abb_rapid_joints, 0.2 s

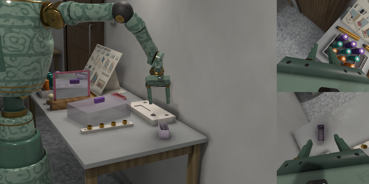R joints 26 100 -76 83 105 -69 -22, 118 -719 155, -41 -25 -88, -53 85 1, 74. L joints 97 59 -123 106 51 -38 -106, 544 292 203, 60 -17 -78, -25 -97 1, 34. Torso joints 384. Base. Camera -1317 -1070 634, 91 29 -28, 31 -95 3
T_ROB_R: MoveAbsJ [26.5,100.3,-76.3,82.6,105.2,-68.7,-21.9], vmax, fine, tool0;
T_ROB_R: g_MoveTo 73.5;
T_ROB_L: MoveAbsJ [96.7,58.6,-122.6,105.8,51.1,-37.8,-106.2], vmax, fine, tool0;
T_ROB_L: g_MoveTo 33.6;
Set_torso [383.8];
Set_base [0.0,0.0,0.0];

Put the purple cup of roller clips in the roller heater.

T_ROB_R: MoveAbsJ [25.3,94.2,-78.8,69.0,111.1,-66.9,-26.6], vmax, fine, tool0;
